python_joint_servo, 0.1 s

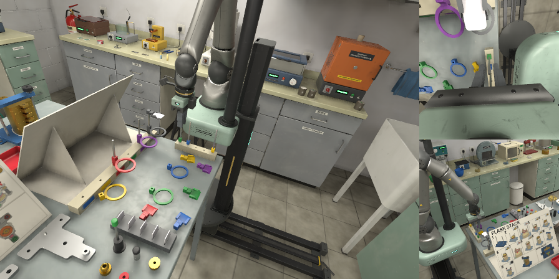R joints -71 6 10 140 -2 33 83, 88 306 129, 0 0 -100, 0 -100 0, 18. Torso joints 569. Base. Camera -189 986 591, 18 -79 -58, -94 -32 14
arm.servo_j([-1.248, 0.112, 0.178, 2.449, -0.041, 0.580, 1.457])
arm.gripper.move(0.018)
torso.move(0.569)
base.move(0.000, 0.000, 0.000)

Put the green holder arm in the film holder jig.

arm.servo_j([-1.249, 0.118, 0.177, 2.450, -0.043, 0.572, 1.459])
